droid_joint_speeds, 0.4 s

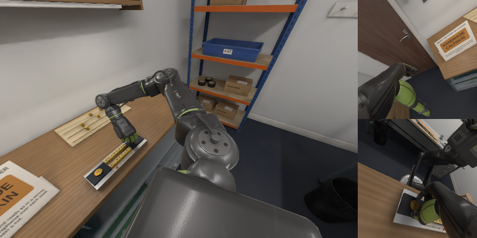R joints 96 56 -113 81 122 -98 -136, 400 -356 47, 2 -1 -100, -91 41 -2, 11, tips 13 28 124, 16 66 125, 6 43 71, -10 40 63, -21 39 57. L joints 96 81 -45 121 93 -104 39, 351 352 344, 0 0 -100, -100 0 0, 96, tips 15 12 123, 21 -106 124, 4 -106 125, -13 -107 122, -28 -104 102. Torso joints 362. Base. Head -70 42. Camera 50 -78 537, 25 -70 -67, -94 -34 0

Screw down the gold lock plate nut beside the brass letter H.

[0.01, 0.54, 0.02, 0.28, 0.33, 0.88, 1.41, 1.00, 0.002, 0.004, 0.002, 0.001, -0.003, 0.000, 0.000, 0.000, -0.011, 0.000, 0.001, -0.011, -0.001, 0.000, -0.007, -0.02, 0.02, -0.01, 0.02, 0.00, 0.02, 0.00, 0.00, 0.000, 0.000, 0.000, 0.000, 0.000, 0.000, 0.000, 0.000, 0.000, 0.000, 0.000, 0.000, 0.000, 0.000, 0.000, 0.006, 0.000, 0.000, 0.000, 0.00, 0.00]
